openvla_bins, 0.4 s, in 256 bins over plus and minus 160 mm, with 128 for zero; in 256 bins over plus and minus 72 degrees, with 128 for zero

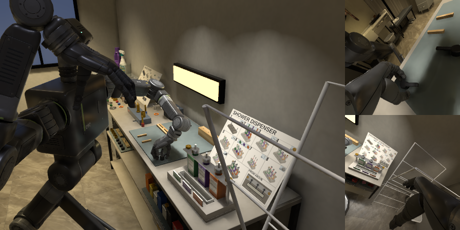R -155 -28 582, 2 93 37, 97 -11 22, 96, tips 15 -12 123, 21 106 124, 4 106 125, -13 107 122, -28 104 102. L -55 220 1359, 2 93 37, 100 0 -6, 34, tips 15 -22 125, 24 -71 126, 6 -71 125, -10 -40 66, -21 -39 59. Base. Camera 736, -2 -93 -37

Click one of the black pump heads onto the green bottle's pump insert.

128 128 128 128 128 128 255 128 128 128 128 128 128 128 128 128 128 128 128 128 128 128 128 128 128 128 128 128 50 128 121 128 128 136 128 128 135 128 128 128 128 128 128 128 128 128 128
